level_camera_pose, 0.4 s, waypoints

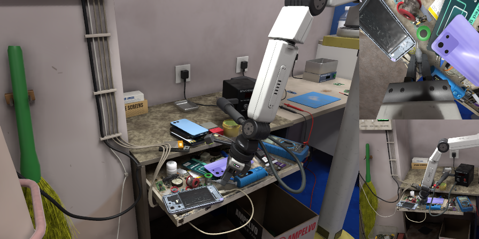R 127 482 666, -39 92 10, 23 -1 97, 11. Camera 1117, -1 39 92, 100 2 0
R532620417461592510523499597011

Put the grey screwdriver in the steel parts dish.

R532601419463592512524497597000
